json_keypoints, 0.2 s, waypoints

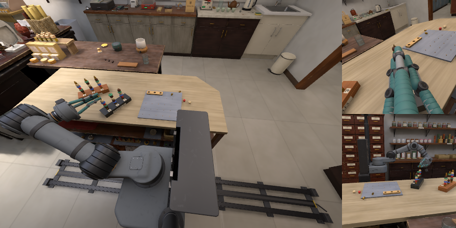R 446 -353 161, -63 -77 -2, -68 55 48, 16. Camera -52 96 661, 6 -59 -81, -100 -10 0
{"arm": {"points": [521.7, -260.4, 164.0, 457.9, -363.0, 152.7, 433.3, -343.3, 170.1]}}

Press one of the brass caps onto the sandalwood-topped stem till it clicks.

{"arm": {"points": [522.4, -259.1, 159.6, 456.5, -360.1, 151.8, 437.2, -344.5, 166.0]}}
